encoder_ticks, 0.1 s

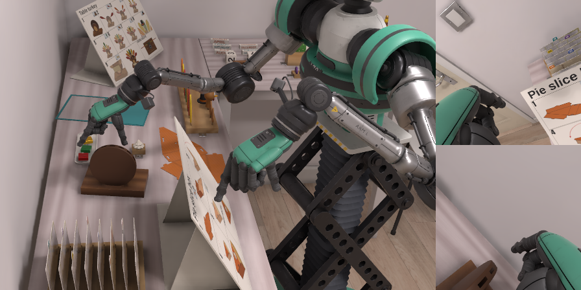R joints 34 16 -21 89 5 -75 22, 612 -195 138, 9 -9 -99, 99 -5 10, 72, tips 15 -12 123, 16 106 124, 6 43 75, -10 40 66, -21 39 60. L joints 22 65 7 116 63 -89 21, 459 381 323, 0 0 -100, -100 0 0, 72, tips 15 12 123, 16 -105 124, 6 -43 75, -10 -40 66, -21 -39 60. Torso joints 327. Base. Camera 902 1258 978, -34 -80 -50, -93 37 5
2433,2233,1806,3065,2109,1195,2300,72,15,-12,123,16,106,124,6,43,75,-10,40,66,-21,39,60,2293,2785,2122,3367,2762,1032,2283,72,15,12,123,16,-105,124,6,-43,75,-10,-40,66,-21,-39,60,327,0,0,2048

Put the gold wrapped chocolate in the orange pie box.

2398,2212,1910,3071,2195,1085,2346,71,15,-12,123,16,106,124,6,43,75,-10,40,66,-21,39,60,2293,2785,2123,3367,2762,1032,2283,71,15,12,123,16,-106,124,6,-43,75,-10,-40,67,-21,-39,60,327,0,0,2048
